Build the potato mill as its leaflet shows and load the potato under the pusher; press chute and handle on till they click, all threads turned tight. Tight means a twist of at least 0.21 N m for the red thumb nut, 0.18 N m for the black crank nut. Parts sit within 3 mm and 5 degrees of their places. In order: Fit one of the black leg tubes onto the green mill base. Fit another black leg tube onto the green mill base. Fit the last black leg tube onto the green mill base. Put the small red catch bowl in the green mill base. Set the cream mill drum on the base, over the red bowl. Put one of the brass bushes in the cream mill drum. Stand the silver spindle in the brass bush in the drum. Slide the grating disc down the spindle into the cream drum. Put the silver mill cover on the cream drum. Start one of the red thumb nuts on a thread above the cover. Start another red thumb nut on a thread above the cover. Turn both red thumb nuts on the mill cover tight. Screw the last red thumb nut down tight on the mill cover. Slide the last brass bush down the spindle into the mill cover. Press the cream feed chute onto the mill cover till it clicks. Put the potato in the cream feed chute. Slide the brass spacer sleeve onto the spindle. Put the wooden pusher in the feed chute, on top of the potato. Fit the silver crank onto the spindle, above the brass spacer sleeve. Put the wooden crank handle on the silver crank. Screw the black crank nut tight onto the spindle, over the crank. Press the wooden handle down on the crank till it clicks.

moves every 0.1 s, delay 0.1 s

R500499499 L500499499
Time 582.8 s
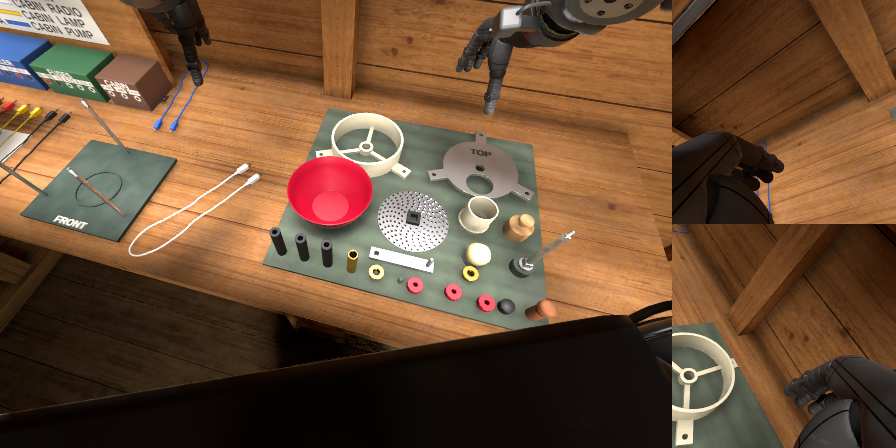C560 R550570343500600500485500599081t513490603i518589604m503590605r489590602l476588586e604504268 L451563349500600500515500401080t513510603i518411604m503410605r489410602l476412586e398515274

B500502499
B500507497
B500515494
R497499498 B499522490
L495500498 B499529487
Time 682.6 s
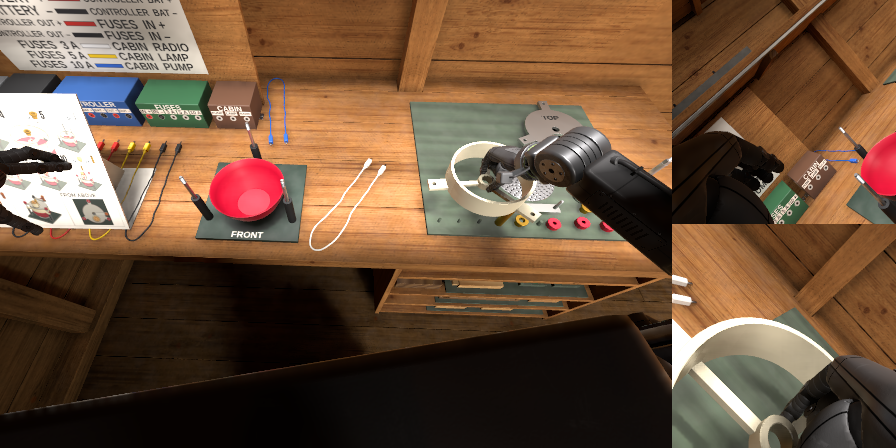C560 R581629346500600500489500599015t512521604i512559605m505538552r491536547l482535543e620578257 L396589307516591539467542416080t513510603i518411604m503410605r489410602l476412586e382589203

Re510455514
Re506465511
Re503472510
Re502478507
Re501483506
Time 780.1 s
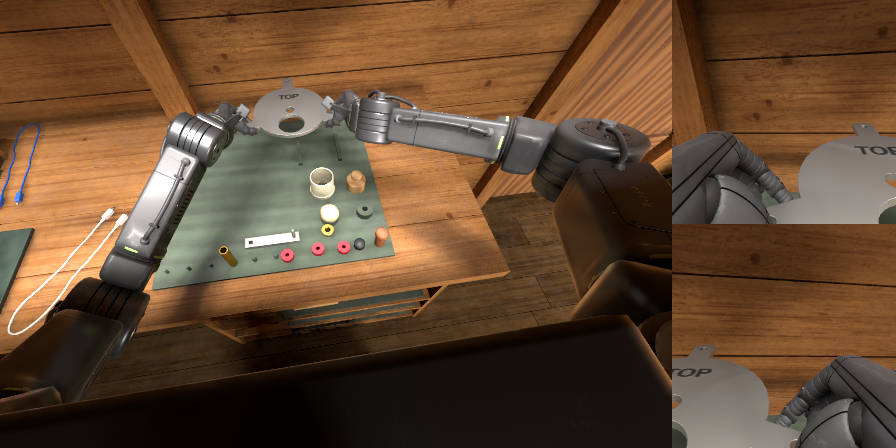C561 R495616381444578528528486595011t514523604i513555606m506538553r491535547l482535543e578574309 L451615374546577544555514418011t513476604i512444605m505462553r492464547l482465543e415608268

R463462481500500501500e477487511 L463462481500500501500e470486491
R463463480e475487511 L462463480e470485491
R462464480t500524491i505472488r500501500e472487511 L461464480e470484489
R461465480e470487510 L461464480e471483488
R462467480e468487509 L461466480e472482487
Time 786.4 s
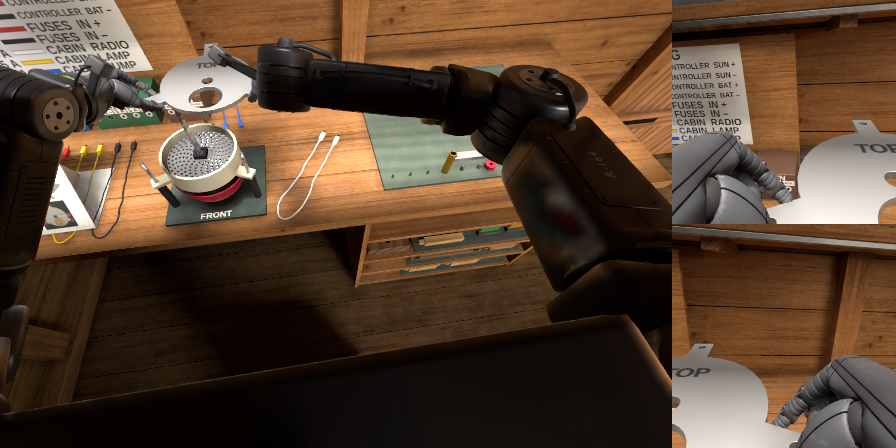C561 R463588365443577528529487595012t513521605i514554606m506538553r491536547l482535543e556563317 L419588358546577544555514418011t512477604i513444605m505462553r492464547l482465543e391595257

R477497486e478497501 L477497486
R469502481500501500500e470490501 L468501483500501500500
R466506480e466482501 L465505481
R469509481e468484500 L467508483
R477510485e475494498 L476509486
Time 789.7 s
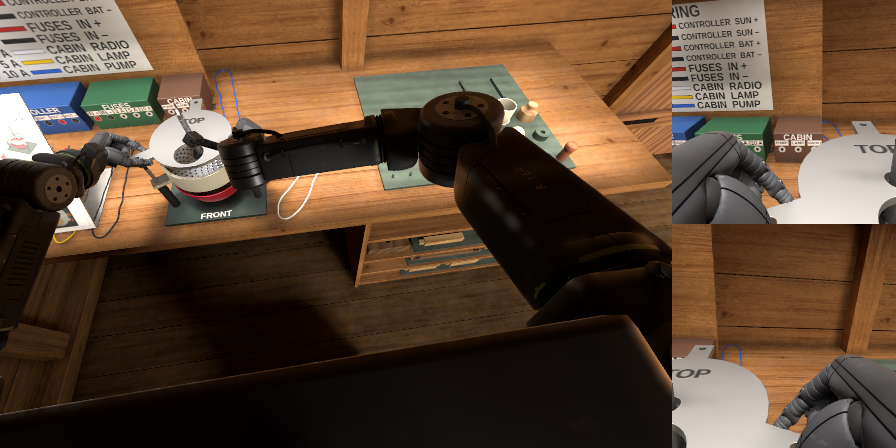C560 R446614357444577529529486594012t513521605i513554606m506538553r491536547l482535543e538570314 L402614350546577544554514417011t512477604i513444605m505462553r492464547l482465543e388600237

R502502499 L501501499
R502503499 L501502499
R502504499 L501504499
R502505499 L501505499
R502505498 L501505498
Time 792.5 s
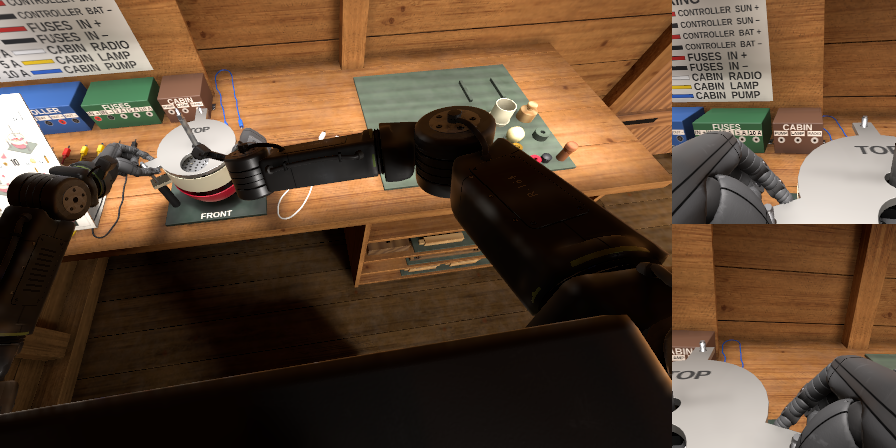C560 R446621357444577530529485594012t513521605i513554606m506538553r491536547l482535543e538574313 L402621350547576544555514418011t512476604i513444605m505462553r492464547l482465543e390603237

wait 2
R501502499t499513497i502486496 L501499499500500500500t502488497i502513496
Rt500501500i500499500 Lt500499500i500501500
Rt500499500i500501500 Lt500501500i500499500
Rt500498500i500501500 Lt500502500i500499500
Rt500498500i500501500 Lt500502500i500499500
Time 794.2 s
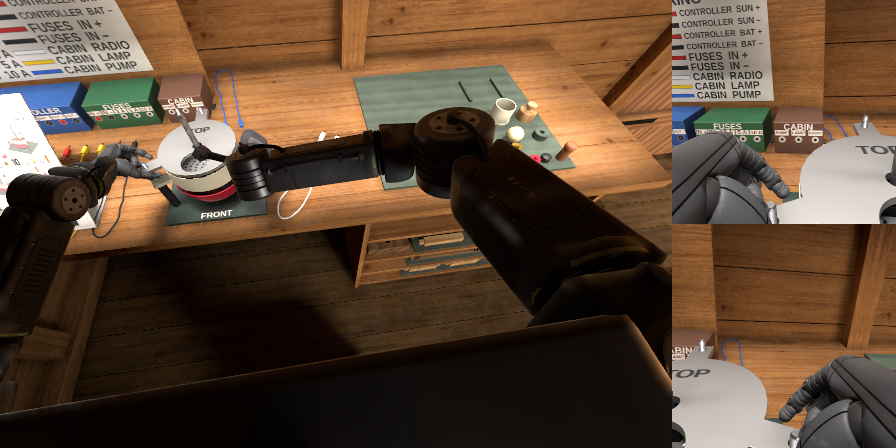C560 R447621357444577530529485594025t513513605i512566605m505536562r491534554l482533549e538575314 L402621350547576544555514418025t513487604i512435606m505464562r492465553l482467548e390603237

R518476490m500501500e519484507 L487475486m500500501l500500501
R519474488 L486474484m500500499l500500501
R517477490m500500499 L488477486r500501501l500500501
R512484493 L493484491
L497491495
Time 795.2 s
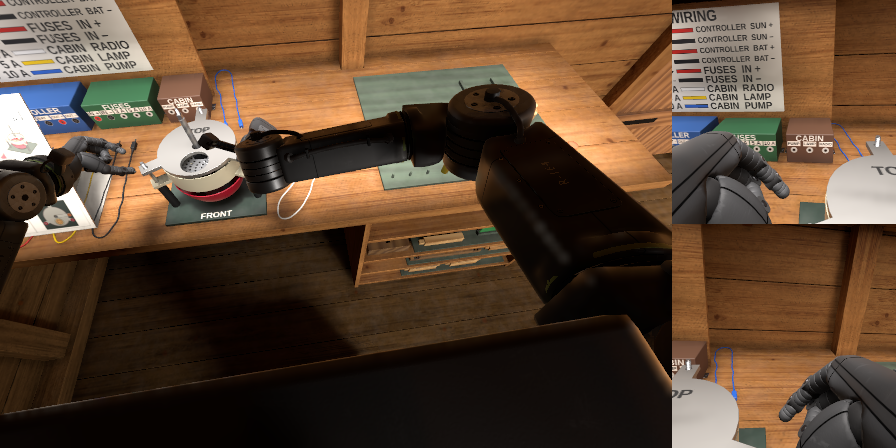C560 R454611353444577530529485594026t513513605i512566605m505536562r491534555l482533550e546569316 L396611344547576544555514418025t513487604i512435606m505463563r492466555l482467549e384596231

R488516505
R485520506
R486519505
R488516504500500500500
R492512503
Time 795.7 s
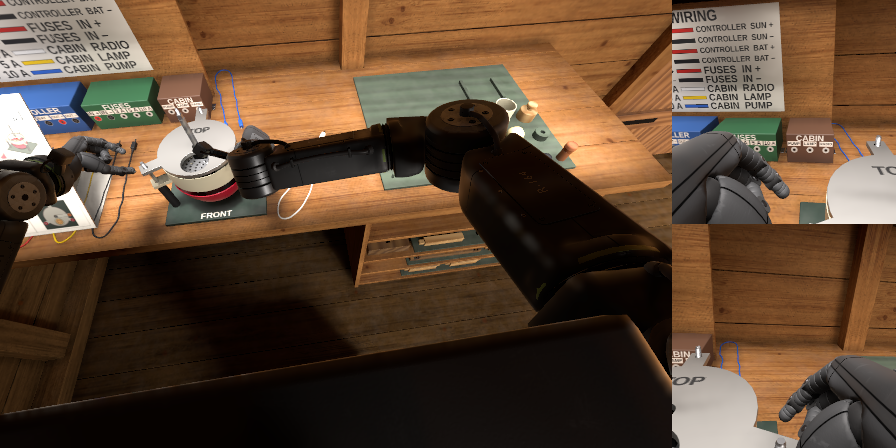C560 R448618355444577530529485594026t513513605i512566605m505536562r491534555l482533550e541573314 L396611344547576544555514418025t513487604i512435606m505463563r492466555l482467549e384596231

R494509502e490503497
R497506501e493501498
hold
hold
Rt500503500i500497500
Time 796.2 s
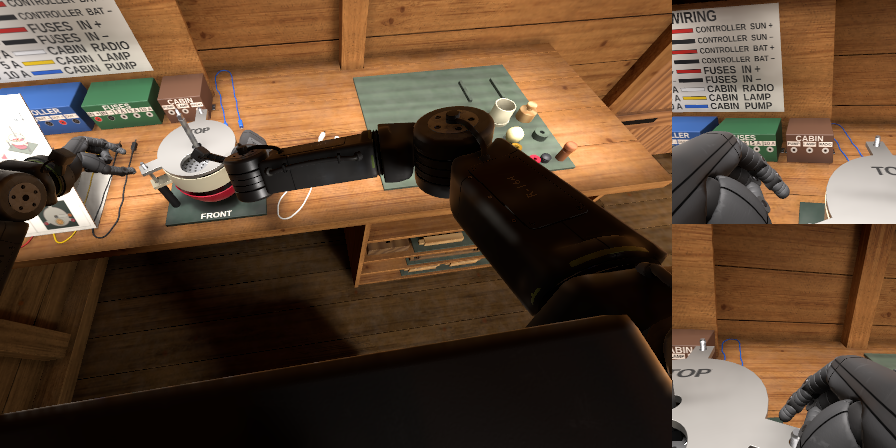C560 R446621356444577530529485594026t513513605i512566605m505536561r491534555l482533550e537574314 L396611344547576544555514418025t513487604i512435606m505463563r492466555l482467549e384596231

Rt500505500i500495500
Rt500505500
Rt500505500i500495500
Rt500505500i500495500
Rt500505500
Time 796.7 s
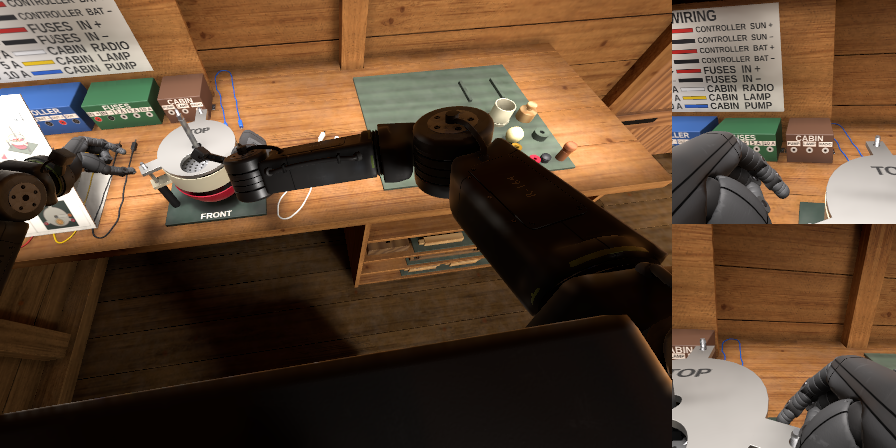C560 R446621356444577530529485594017t513518605i512560605m505536561r491534555l482533550e537574314 L396611344547576544555514418025t513487604i512435606m505463563r492466555l482467549e384596231

Rt500505500i500495500
Rt500505500i500501500
Rt500502499i501497499
Rt500507498i501491498m500501500r500500499l501500499
Rt501513496i502485496m500500497r500500497l501500498
Rt501515496i502484496
Rm500500497l501500498
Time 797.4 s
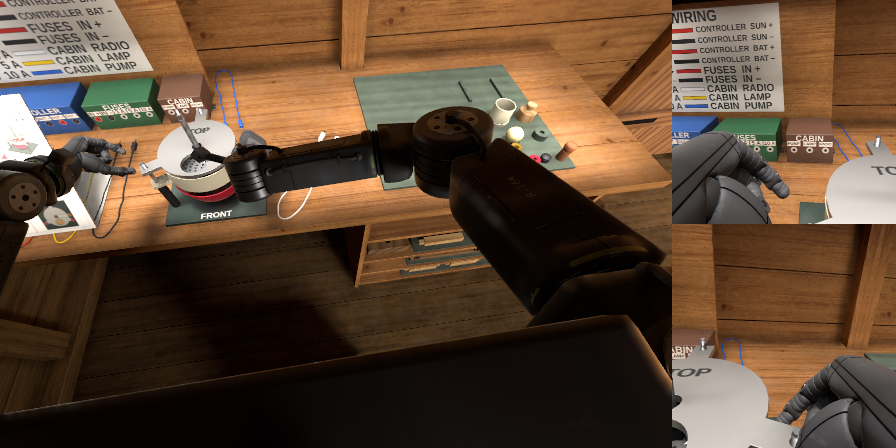C560 R446621356444577530529485594012t513523604i513557605m505537560r491534554l482533549e537574313 L396611344547576544555514418025t513487604i512435606m505463563r492466555l482467549e384596231

R500500499m500500498r500500498l501500498
R500500499m500500498r500500498
R500501499t502514496i502487496m500500498r500500498l500500498
R501501499t502515496i502486496m500500498r500500498l500500498
Rm500500498r500500498
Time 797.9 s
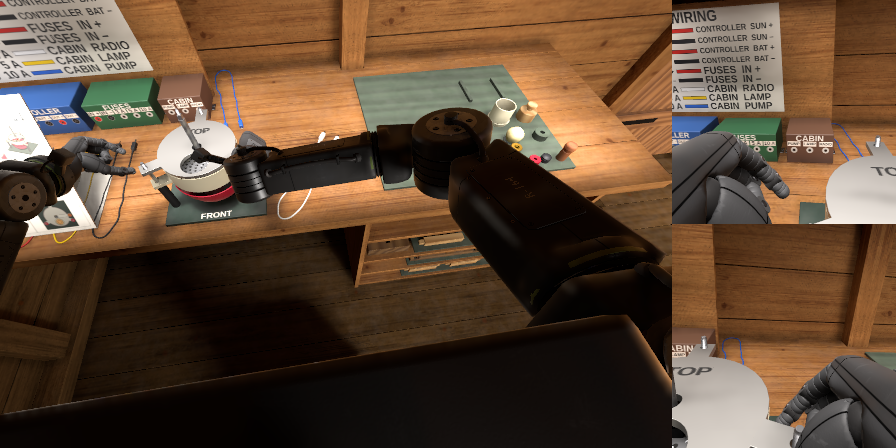C560 R446622356444577530529485594011t513523605i513556605m505537556r492534551l483533546e537575313 L396611344547576544555514418025t513487604i512435606m505463563r492466555l482467549e384596231

R501500500m500500498r500501498l500500498
Rt501513497i502488497r500501498
Rt501511497i502490497m500501499l500501499
Rt502513496i502488497r500501499
Rt502512497i502490498r500501499
Rt501506499i501495499
Rt499500500i499500500m500499500r500499500l500499500
Rt500499500i500501500
Rt500499500i500502500
Rt500498500i500502500
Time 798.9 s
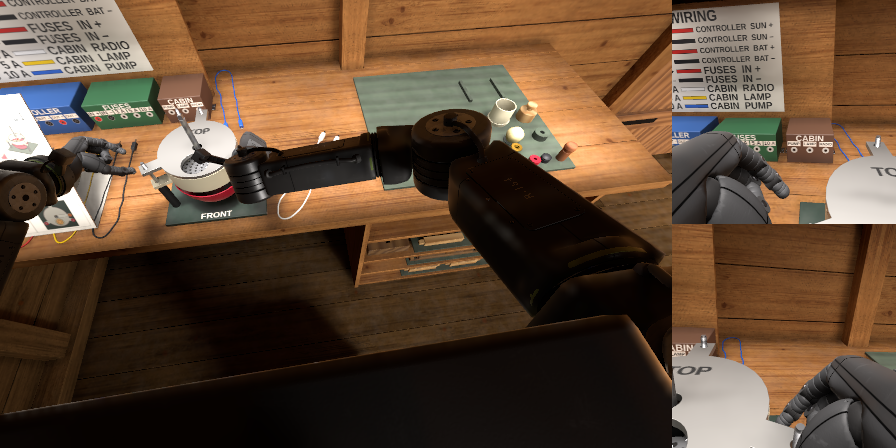C560 R446622357444577530529485594015t512520605i512559605m506537553r492534548l482533543e537575313 L396611344547576544555514418025t513487604i512435606m505463563r492466555l482467549e384596231

R501499499t500498500i500503500
Rt500492500i500507500m500500502r500500502l500500501
Rm500499506r500501504l500501503
Rt500495500m500499505r500500504l501500504
Rm500500505
Rm500499506r500500502l500500501
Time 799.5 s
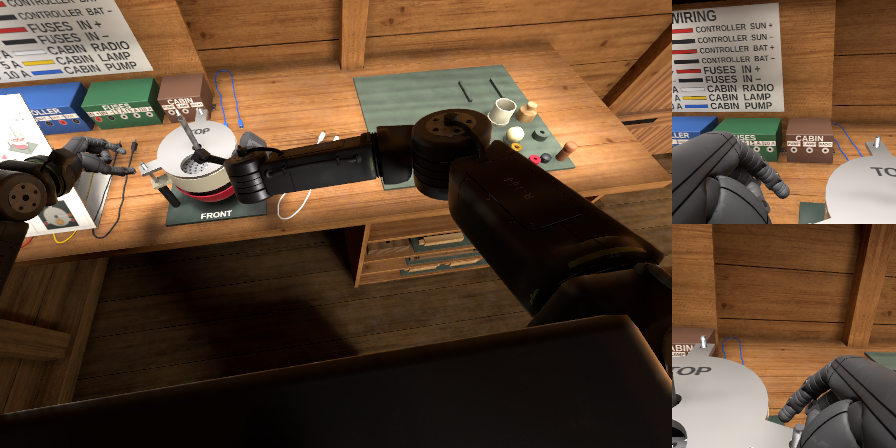C560 R446622357444577530529485594025t512513605i512566605m506536558r492534552l482533547e537575313 L396611344547576544555514418025t513487604i512435606m505463563r492466555l482467549e384596231

Rm500499506r500500502l500500501
R502497498m500500507l500500501
R506491496m499502506r500500502l500499502
R512483494m499503505l500500501
R518476490l500500502e519486507
R520474489m500500499r500499501
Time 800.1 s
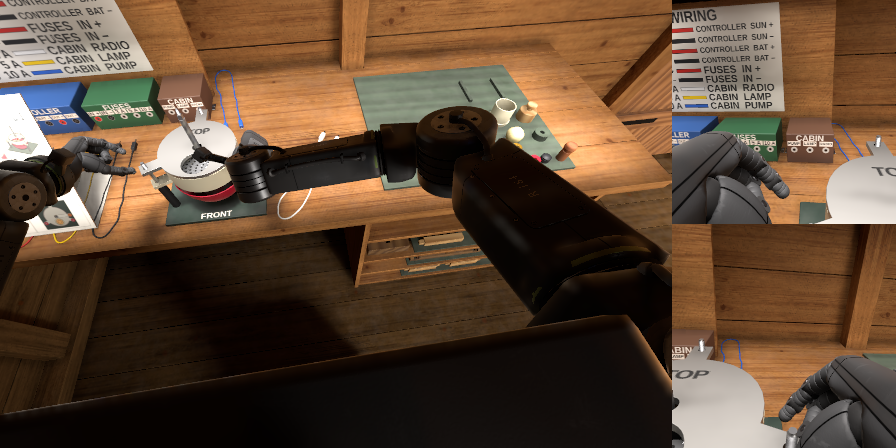C560 R448619355444577530529485594026t512513605i512566605m505537566r492534555l482533549e541573314 L396611344547576544555514418025t513487604i512435606m505463563r492466555l482467549e384596231

R517477490
R512484493
Rm500500498
hold
hold
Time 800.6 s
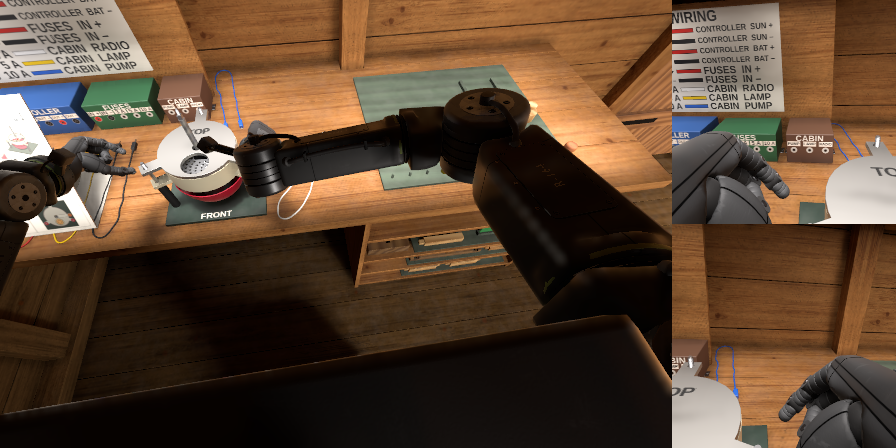C560 R453612352444577530529485594026t512513605i513566605m505537564r492533556l482533550e545570316 L396611344547576544555514418025t513487604i512435606m505463563r492466555l482467549e384596231

hold
hold
Lt500503501i501496501m500500503
Lt500510501i503488501m499496518
Lt500517500i504483500m498479535
Lt500519498i505481498m498459537
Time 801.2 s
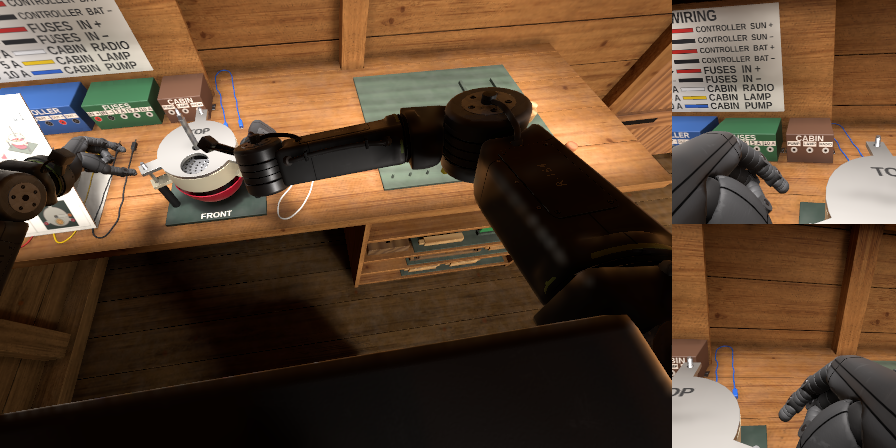C560 R453612352444577530529485594026t512513605i512566605m505537563r492533556l482533550e546569316 L396611344547576544555514418036t513493605i514427607m505462574r492466555l482467549e384596231

Lt500515498i505487498m499452524
Lm502468507
Lm502483500
hold
hold
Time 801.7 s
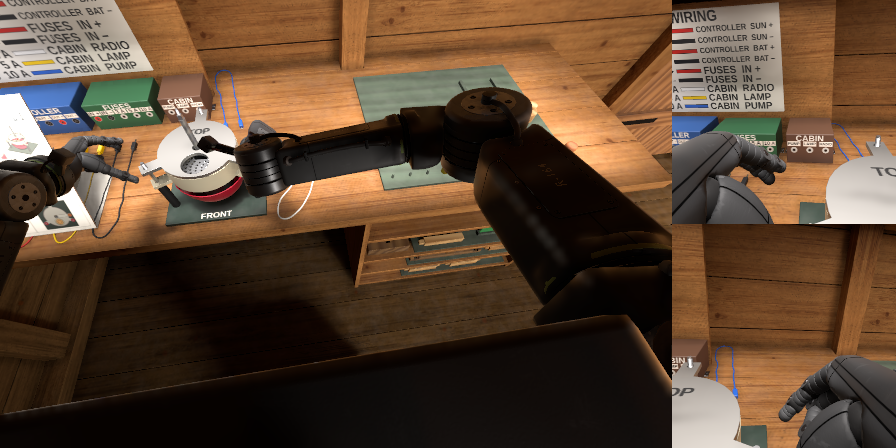C560 R453612352444577530529485594026t512513605i512566605m505537563r492533556l482533550e546569316 L396611344547576544555514418080t513511603i520412605m505411605r492466555l482467549e384596231

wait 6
L506493497500501501500t500496501i500501500m500501500
L513488495500503502500t500489501i500507500m500507500
L528485491499507505500t500484501i500512500m500512500
L542486487499511507500t500487500m500512500
L551490484498515510500t500488500i501510500m500512500
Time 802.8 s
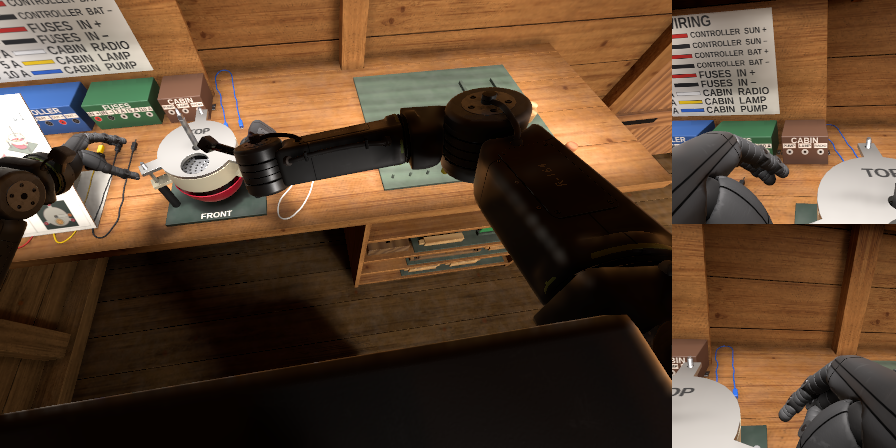C560 R453612352444577530529485594026t512513605i512566605m505537563r492533556l482533550e546569316 L401608343546578542550515415064t513498604i519423605m505419605r492466555l482467549e383595231

L554495483498517511500t500494500i501510500m500512500
L556499483498518512500t500494500i500505500m500510500
L556502483497518512500t500496500i500505500m500505500
L552504484498516510500i500501500m500501500
L547506486498513508500t500489499i499506500m500504499r500500498l501500499
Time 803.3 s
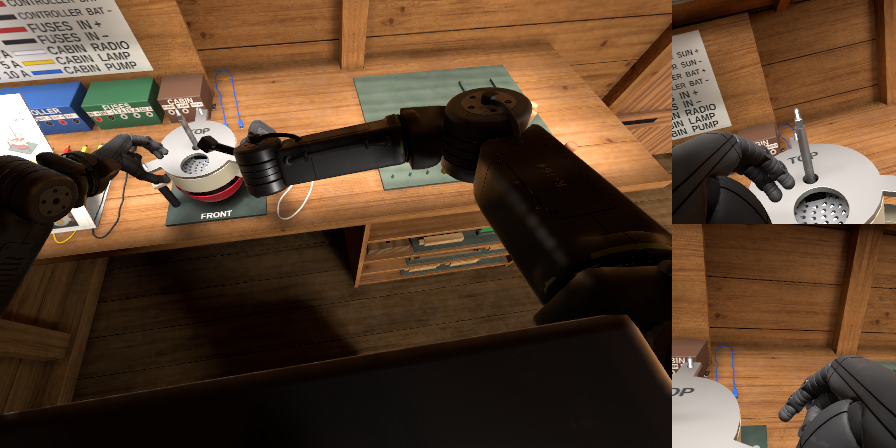C560 R453612352444577530529485594026t512513605i512566605m505537563r492533556l482533550e546569316 L421607336542586530529519406043t513488604i520432605m505433605r492466555l482467549e383595233

L536507489499509505500t500497500i500502500m500502500r499500500l501500500
L526507492t500502500i500501500m500501500l500500501
Lr500500501
L508502497i500499500
L503500498t500501500
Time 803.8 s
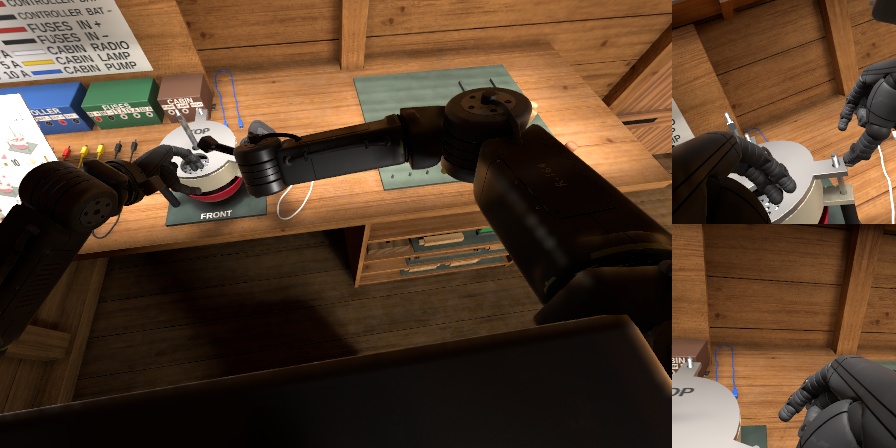C560 R453612352444577530529485594026t512513605i512566605m505537563r492533556l482533550e545569316 L434610332538589524516519403038t513486604i520435605m505435605r491467555l482467550e386598236

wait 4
L501500499
hold
hold
L501500500
hold
hold
hold
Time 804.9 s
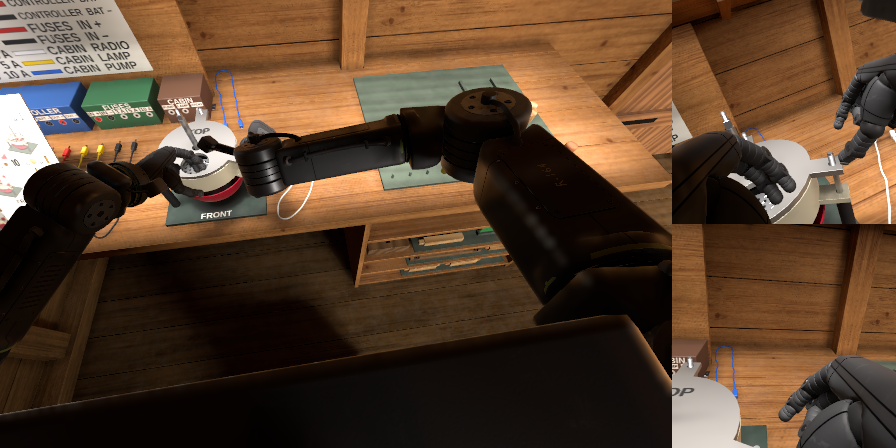C560 R453612352444577530529485594026t512513605i512566605m505537563r492533556l482533550e546569316 L435611332539589524516519403040t513487604i520435605m505435605r492466555l482467550e386598236

hold
B503494494
B509484483
B516473470
B521463459
B525455450
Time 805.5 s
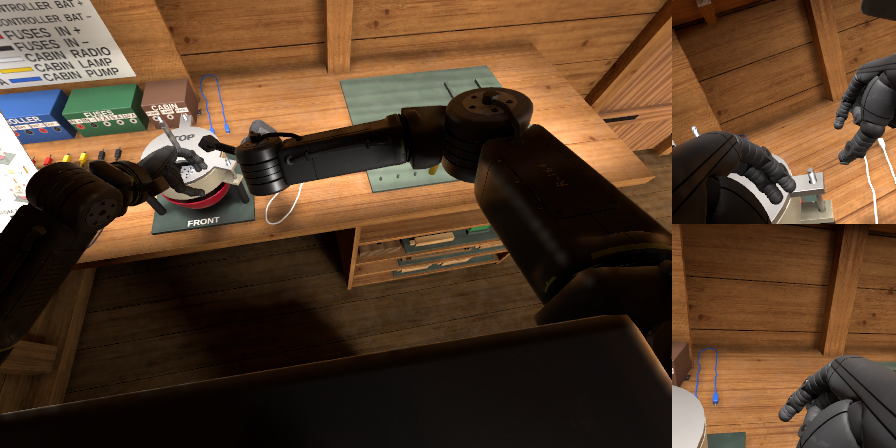C560 R455612353445578530529484594026t512513605i512566605m505537563r492533556l482533550e552570318 L436610333539589524516519403040t513487604i520435605m505435605r492466555l482467550e391599242

B527449444
B529445441
B530444439
B529445440
B527449444
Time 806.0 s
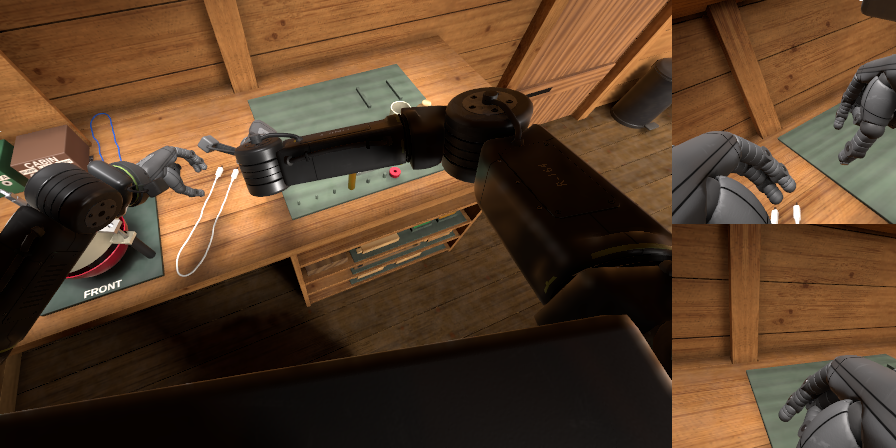C560 R454612352444577530529485594026t512513605i512566605m505537563r492533556l482533550e546569316 L435610332539589524516519403040t513487604i520435605m505435605r492466555l482467550e386599236

B524455451
B520464460
B514474471
B508485483
hold
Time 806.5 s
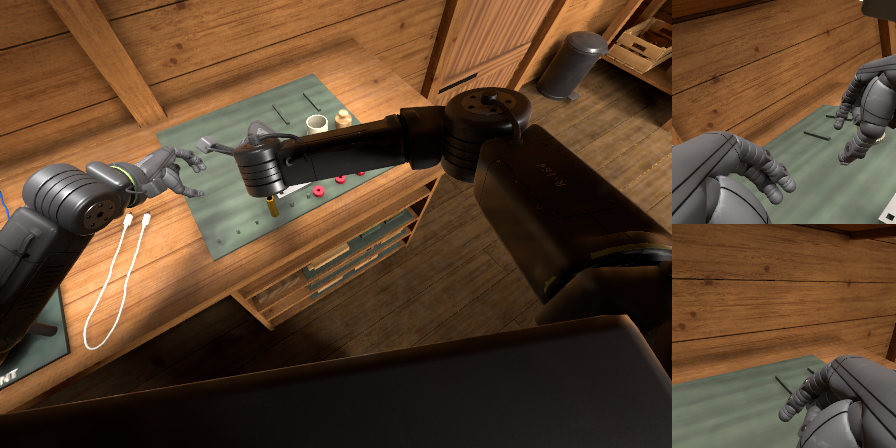C561 R453612351444577529529485595026t512513605i512566605m505537563r492533556l482533550e544569315 L434610331538589524516519403040t513487604i520435605m505435605r492466555l482467550e384598234

hold
hold
hold
hold
hold
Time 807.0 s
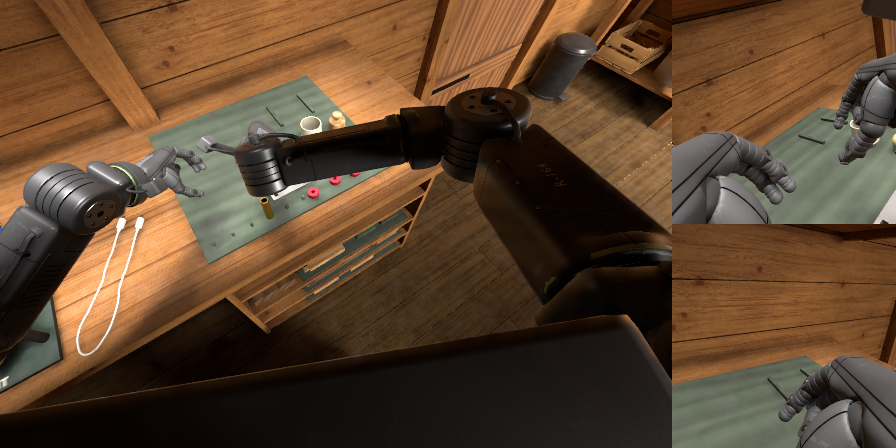C560 R453612352444578530529485594026t512513605i512566605m505537563r492533556l482533550e546569316 L435611332539589524516519403040t513487604i520435605m505435605r492466555l482467550e387599236

hold
hold
hold
hold
hold
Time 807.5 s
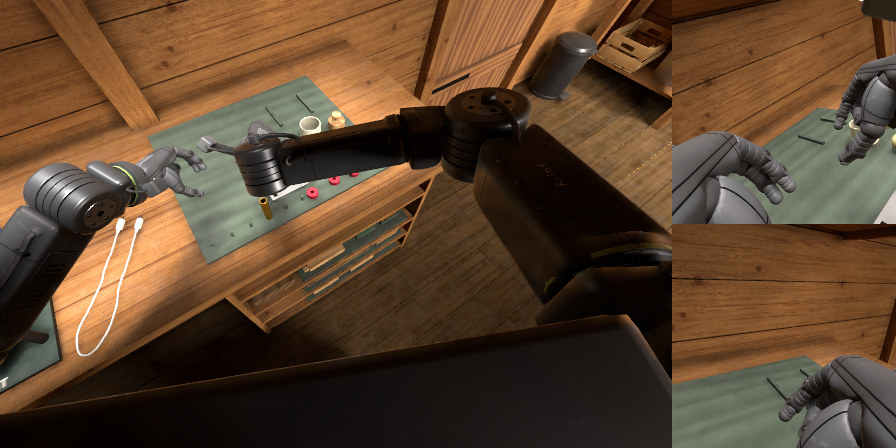C560 R453612352444577530529485594026t512513605i512566605m505537563r492533556l482533550e546569316 L435610332539589524516519403040t513487604i520435605m505435605r492466555l482467550e386598236

R511497503500499499500 L510500504500501501500
R522495508500498498500 L519502509500502502500
R538494515499496495500e535487503 L534507517499506504500
R552495522498493491500e547479502 L545513523498509507500
R561496526497489487500e553476499 L554518528498514509500
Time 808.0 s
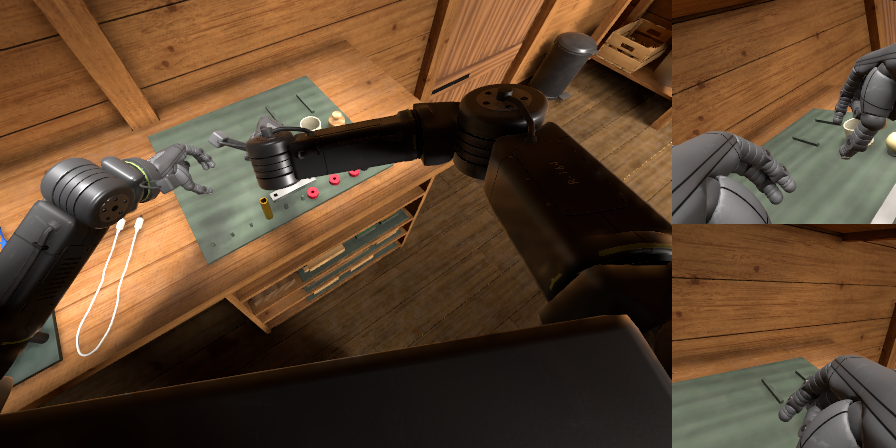C560 R461611356446580528526484595026t512513605i512566605m505537563r492533556l482533550e556566317 L442612336537590522512519402040t513487604i520435605m505435605r492466555l482467550e392603245

R565498527496487484500e552473496 L557520530498516511500
R564498527496486482500e546470494 L556521529498518513500
R562498526496485481500 L553521527498519513500
R560498526496484481500 L551521526498520513500
R559499525496484481500 L550522526498520513500
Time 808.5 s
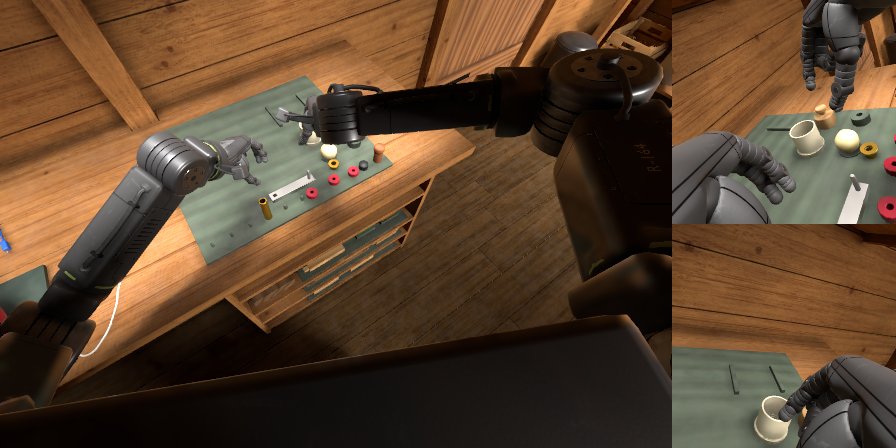C560 R487611366463592514503486599026t512513605i512566605m505537563r492533556l482533550e575554314 L463621348525596511485515402040t513487604i520435605m505435605r492466555l482467550e406605264

R560500526496485480500 L551523526498520514500
R561500526496485480500e518478492 L552525527498519514500
R562501526496485481500e514480493 L553528527498518513500
R562501526496486483500e513486493 L552530527498517512500
R559502525497489486500e511493494 L547530524499514510500
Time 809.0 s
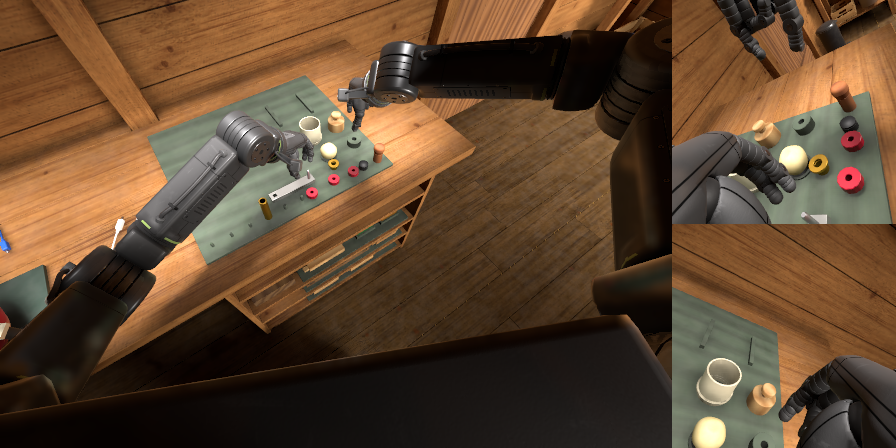C560 R513612377488599503478494597026t512513605i512566605m505537563r492533556l482533550e583546310 L484632359508600502457505410040t513487604i520435605m505435605r492466555l482467550e425600281

R553503522498492489500e508498496 L540529520499511507500
R541504517499495493500 L528525513500507504500
R529505511 L516521507
R515503505 L507513503
R506501501
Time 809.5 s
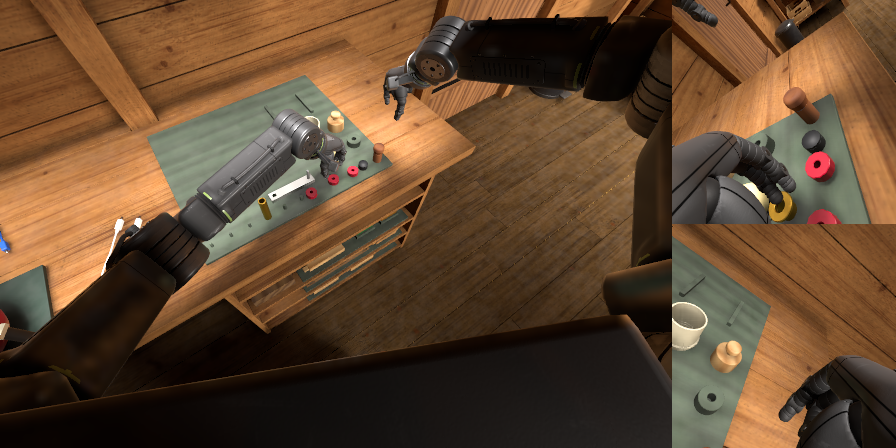C561 R531613385499600499469500595026t512513605i512566605m505537563r492533556l482533550e586546308 L497642366500600499445499416040t513487604i520435605m505435605r492466555l482467550e438597287

hold
hold
hold
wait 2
R497499498 L498499498
hold
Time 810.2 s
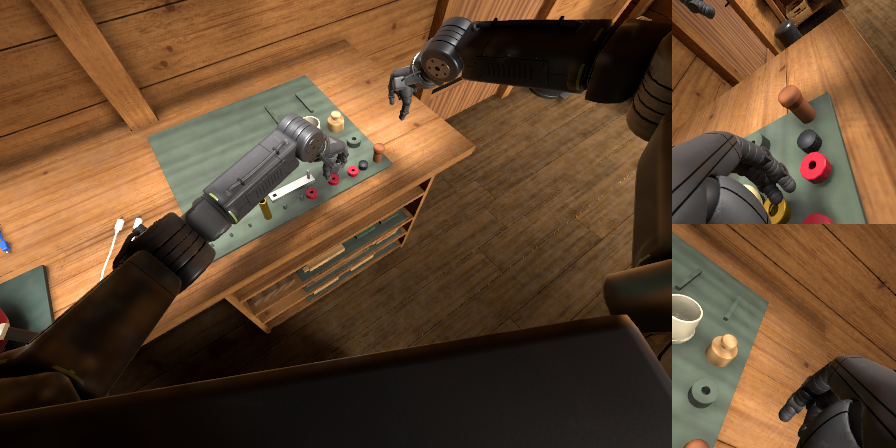C561 R534614386500600500469500595026t512513605i512566605m505537563r492533556l482533550e587546308 L498644366500600500445500416040t513487604i520435605m505435605r492466555l482467550e440597287

hold
hold
hold
L499504498
L498510498
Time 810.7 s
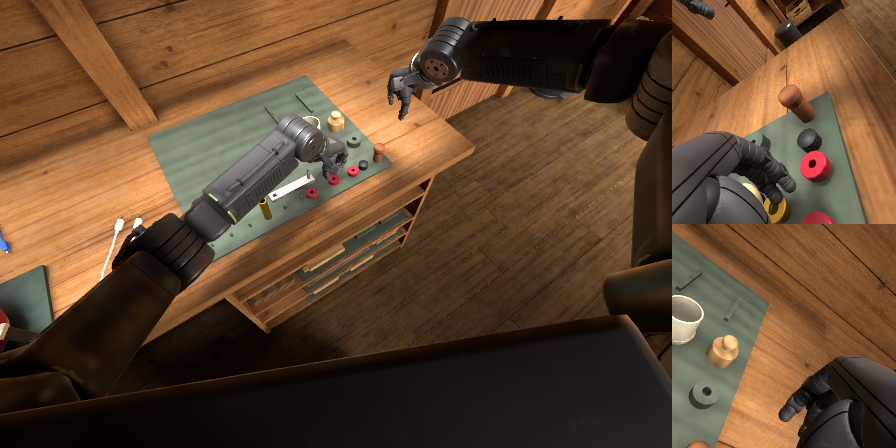C561 R533614386500600500469500595026t512513605i512566605m505537563r492533556l482533550e586546308 L498644366500600500445500416040t513487604i520435605m505435605r492466555l482467550e440598287

L498516498
L498518498
L499517499
L499514498
L499509498
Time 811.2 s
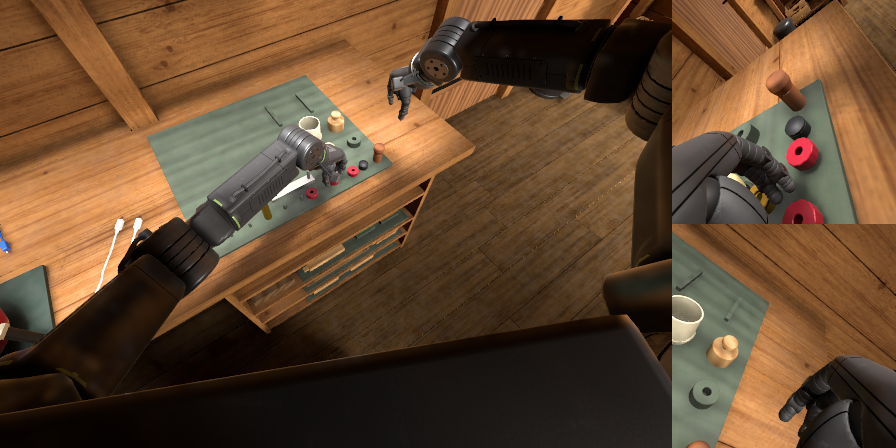C561 R533614386500600500469500595026t512513605i512566605m505537563r492533556l482533550e587546308 L497651366500600500445500416040t513487604i520435605m505435605r492466555l482467550e441599286

L499504498
hold
Lt500497500i500503500m500502500
Lt500495500i500505500m500505500
Li500505500
Lt500496500i500505500m500505500
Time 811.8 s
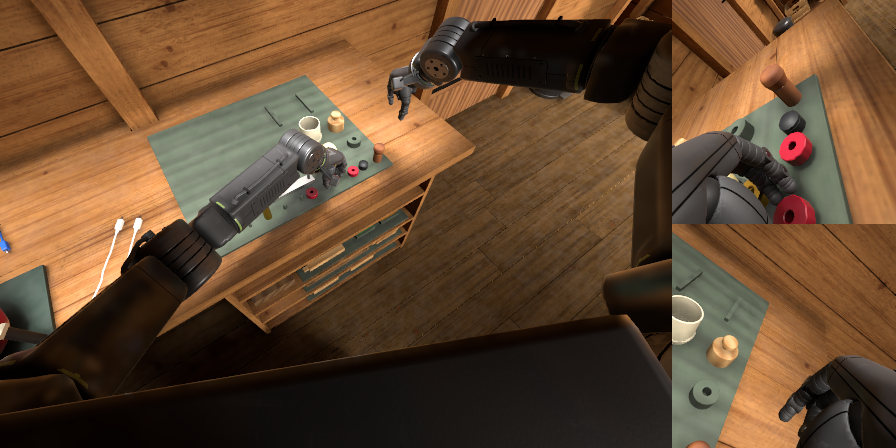C561 R533614386500600500469500595026t512513605i512566605m505537563r492533556l482533550e586546308 L497653366500600500445500416033t513484604i520438605m505438605r492466555l482467550e442600286

Lt500496500i500505500m500505500
Lt500496500i500505500m500505500
Lt500496500i500505500m500505500
Lt500499500i500501500m501500500
Lt500495499i500502499m500501499r500500499l501500499
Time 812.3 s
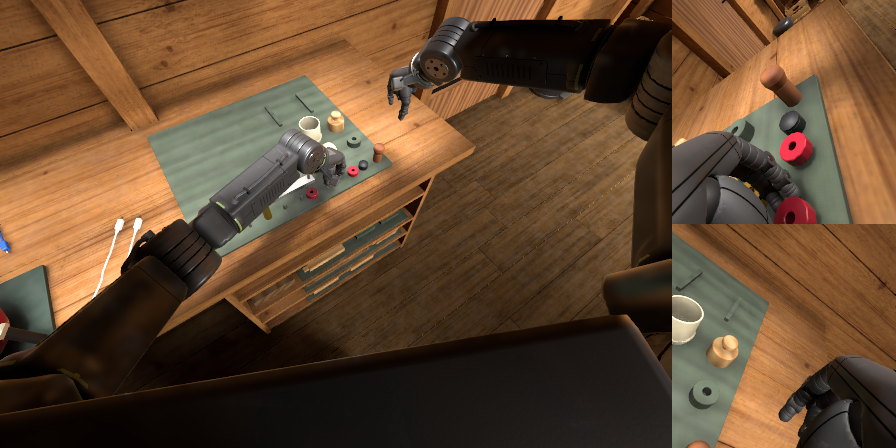C560 R533614386500600500469500595026t512513605i512566605m505537563r492533556l482533550e586546308 L497653366500600500445500416025t513481605i520444606m505444606r492466555l482467550e442599286

Lt501490498i499504499m500503499r500500497l501500498
L499498499m500504499
L499491499i499506499m500505499l500500498
L499483499t501491498r500500498l500500498
L499479499r500500498
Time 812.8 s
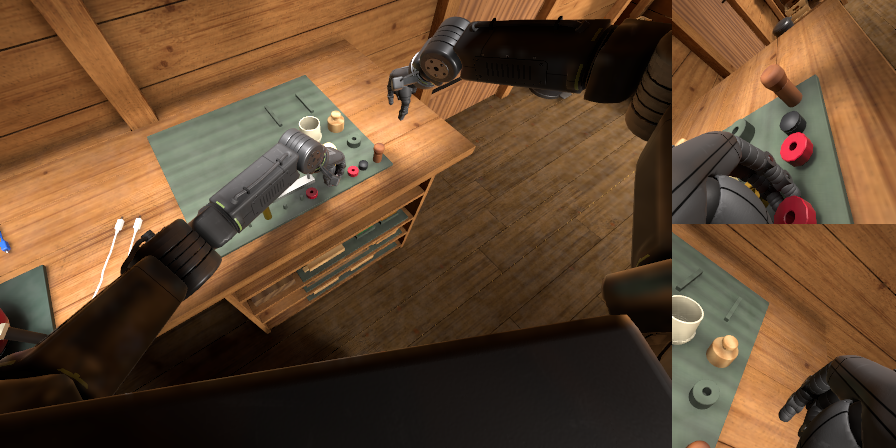C561 R533614386500600500469500595026t512513605i512566605m505537563r492533556l482533550e586546308 L497651366500600500445500416023t513480604i520444606m505444605r492467553l482467548e441599286

L500479498r500500498l501500498
L500485498
Lr500500498l500500498
hold
hold
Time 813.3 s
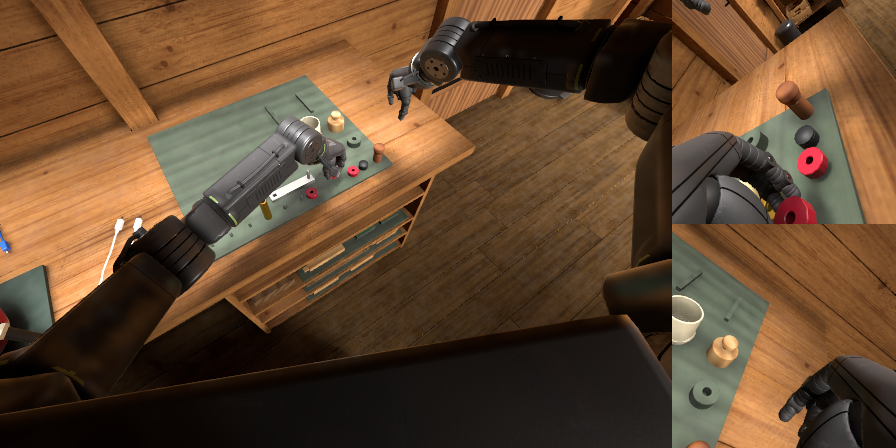C560 R533614386500600500469500595026t512513605i512566605m505537563r492533556l482533550e587546308 L497645366500600500445500416023t513480604i520444606m505444605r492467550l482467545e440598286

Lr500499498l500499499
hold
Ri500501500
Rt500495500i501507501m500501509
Rt500486501i504515501m499508527 Lr499499499l500499499
Rt501480499i505517499m499532539
Rt501482498i505516498m500550532
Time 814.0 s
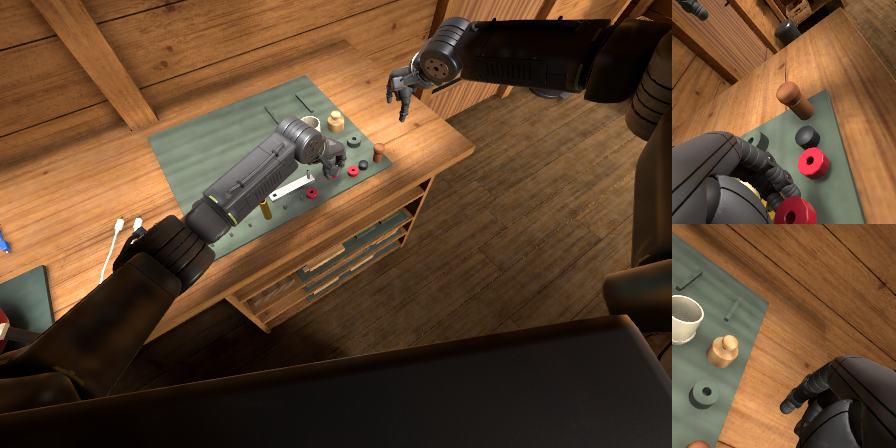C561 R533614386500600500469500595042t512504606i515577607m504539581r492533556l482533550e586546308 L497645366500600500445500416023t513480604i520444606m505444605r492465547l482465543e440598286

Ri504510498m501540516
Rm502525502 Lr500499500
Rm501510499
hold
R495501496t500505501i500494501m500493500 L497495499
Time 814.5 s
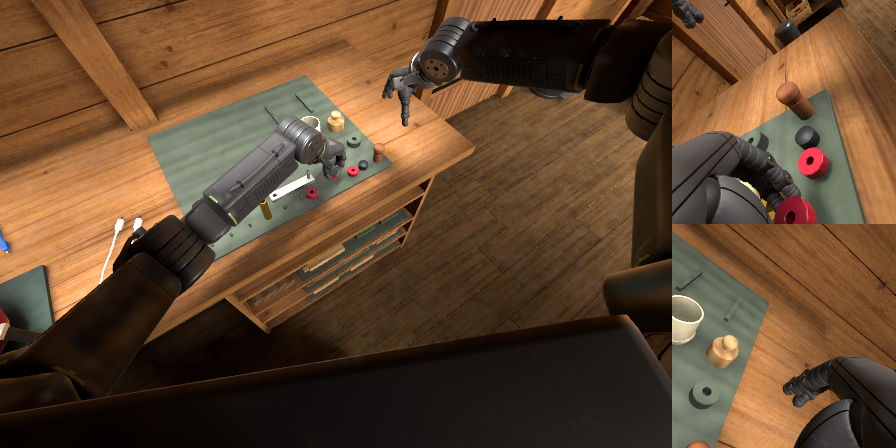C561 R533614386500600500469500595081t513490603i520589604m505589605r492533556l482533550e586546308 L497645366500600500445500416023t513480604i520444606m505444605r491464547l482465543e440598286

R488506492t500510501i500489501m500488500 L494487499
R478516487500501500500t500514501i500488501m500488500 L485475500
R467529481500503500500t500512500m500488500 L473464501
R461540477500505500500t499511500i500492499m500488500 L461458503500501500500
R458548475501506500500t499505500i500491500m500493500e471524513 L452456503499502500500
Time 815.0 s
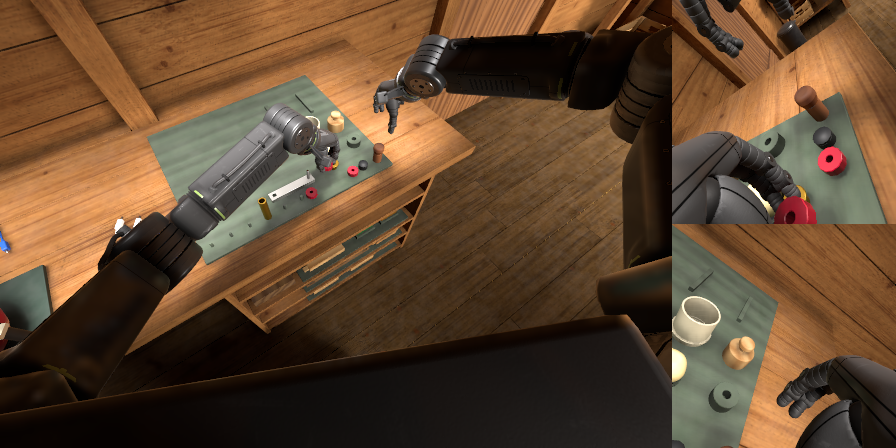C560 R524622381500600499472501596054t513506605i519575606m505571605r492533556l482533550e582550310 L490635367500600500445500416023t513480604i520444606m505444605r491464547l482465543e432596287

R461550477501507500500t500506500i500491500m500495500 L447457504499503500500
R467548480501506500500t500504500i500496500m500497500 L445458504499503500500
R475542484t500504500i500497500 L443460504499503500500
R484533489500502500500t501510499i500495499m500494499r500500499l500500499 L443462504499503500500
R492522494t500501500i500499500m500499500r499500500l501500500 L442463504499503500500e469477499
